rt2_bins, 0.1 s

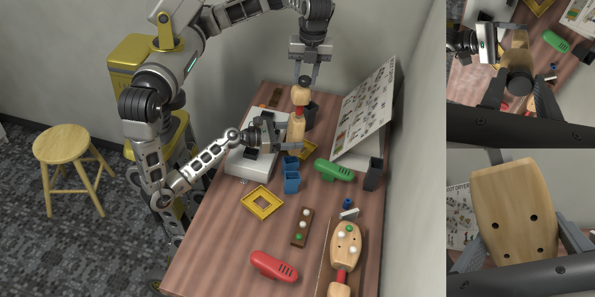R 447 19 204, 94 33 0, 33 -94 0, 83. L 442 20 416, 0 0 -100, 99 15 0, 35. Base. Camera 479 -916 1037, -20 68 -70, 96 28 -1

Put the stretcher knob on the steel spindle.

0 128 128 128 128 128 128 86 129 128 128 127 128 86 255 128 128 128
